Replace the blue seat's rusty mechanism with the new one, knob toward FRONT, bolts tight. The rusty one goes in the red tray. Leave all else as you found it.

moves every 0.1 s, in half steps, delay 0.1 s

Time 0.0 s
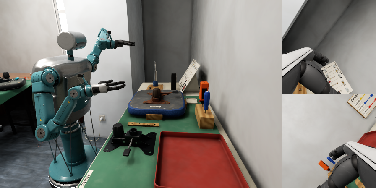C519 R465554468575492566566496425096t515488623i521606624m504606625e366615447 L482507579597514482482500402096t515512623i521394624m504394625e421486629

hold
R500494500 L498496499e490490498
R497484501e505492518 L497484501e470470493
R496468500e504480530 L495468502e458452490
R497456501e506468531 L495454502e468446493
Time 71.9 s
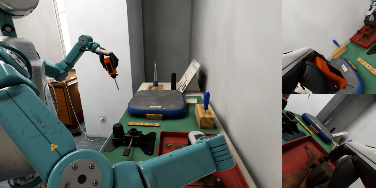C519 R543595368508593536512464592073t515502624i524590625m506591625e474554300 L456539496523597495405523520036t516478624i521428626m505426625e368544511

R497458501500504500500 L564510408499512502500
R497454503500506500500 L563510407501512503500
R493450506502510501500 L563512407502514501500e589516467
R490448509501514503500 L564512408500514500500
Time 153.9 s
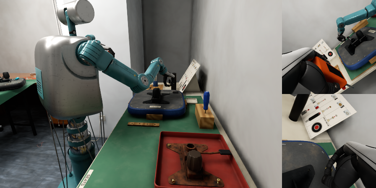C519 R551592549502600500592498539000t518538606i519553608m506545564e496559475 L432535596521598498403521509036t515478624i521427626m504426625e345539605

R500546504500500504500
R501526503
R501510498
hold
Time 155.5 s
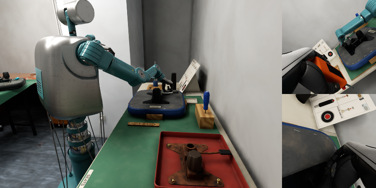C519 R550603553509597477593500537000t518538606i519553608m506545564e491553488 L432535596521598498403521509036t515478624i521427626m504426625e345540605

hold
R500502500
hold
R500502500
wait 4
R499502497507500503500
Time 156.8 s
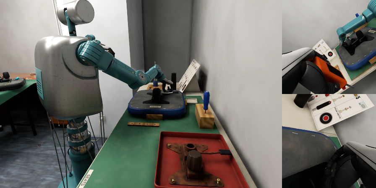C519 R550603553505599489593500536000t518538606i520553607m506545564e492557483 L432535596521598498403521509036t515478624i521427626m504426625e345540605

hold
hold
Ri500496497m500500499
Rt500501500i500499499m500500499
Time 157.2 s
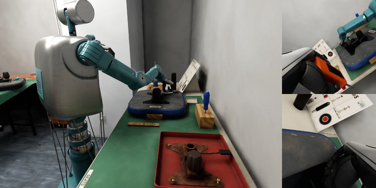C519 R550603553504600491593500536000t518538606i519553607m506545563e492557483 L432535596521598498403521509036t515478624i521427626m504426625e345540605

Rt500499500i500501500m500500501
Rt500498500m500500501
Rt500497500i500502500
Rt500497500i500503500
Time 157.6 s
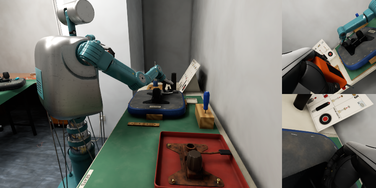C519 R550603553504600491593500536000t518536606i519554607m506545564e492557483 L432535596521598498403521509036t515478624i521427626m504426625e345540605

Rt500495501i499509501m500499501
Rt500495500i499511501m500499505
Rt500496500i498511501m500500506
Ri498508500m500500506
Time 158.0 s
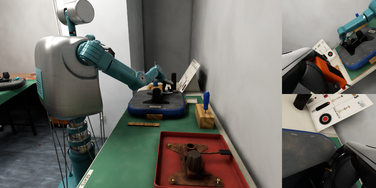C519 R550603553504600491593500536009t517531606i518565607m506544569e492557483 L432535596521598498403521509036t515478624i521427626m504426625e345540605

Rm500499505
Ri499500500m500499504
Ri500496500
hold
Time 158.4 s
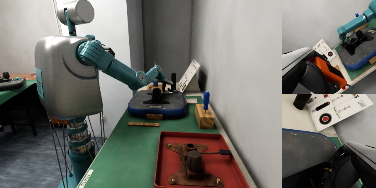C519 R550604553504600491593500536010t517530606i517567607m506543573e492557483 L432535596521598498403521509036t515478624i521427626m504426625e345540605

Ri500497500
hold
hold
R498498499502486501500t500501499i500498499m500500498
R498496499505474504500m500500497
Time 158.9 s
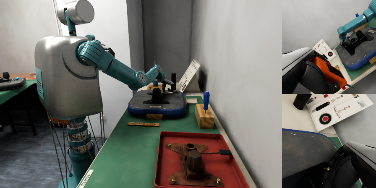C519 R550603553504600491593500537009t517530606i517565608m506543574e492558482 L432535596521598498403521509036t515478624i521427626m504426625e345540605

R499496502507468505500m500500497
R499498502507468505500t500501500i500497499m500500497
R500500500505468504500t500499501i500500501m500500502
R501500498505468504500m500499503
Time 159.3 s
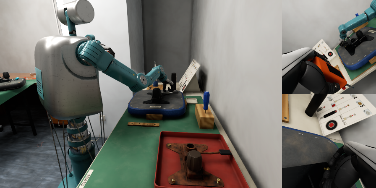C519 R550603553502600495582501557006t517532606i518563607m507543570e495559476 L432535596521598498403521509036t515478624i521427626m504426625e345540605

R500500500507468505500
R503502499507470503500m500500502
R500502500504482502500m500501502
R500502500502494501500
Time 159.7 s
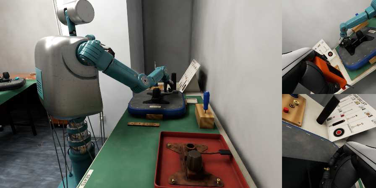C519 R550603553501600500567500574007t517531606i518564608m507543573e497559473 L432535596521598498403521509036t515478624i521427626m504426625e345540605

R500500500
hold
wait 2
R498500499
hold
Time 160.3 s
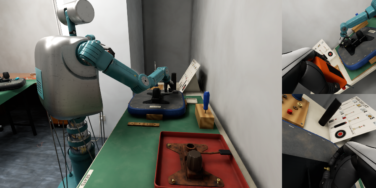C519 R550603553500600500567500574008t517531606i518564608m507543575e497559473 L432535596521598498403521509036t515478624i521427626m504426625e345540605

hold
hold
R501500498t500505500i500495500
hold
R501500498i501495500
